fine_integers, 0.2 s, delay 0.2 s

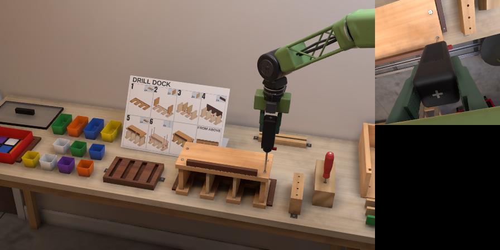R 773 78 306, 0 0 -100, -76 -65 0, 41. Base. Camera -250 1138 1224, 69 -49 -53, -58 -82 1
77315,7847,30647,-28476,13169,11,4132,0,0,0

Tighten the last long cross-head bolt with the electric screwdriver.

77387,7926,30115,-28457,13172,112,3157,2,-1,0
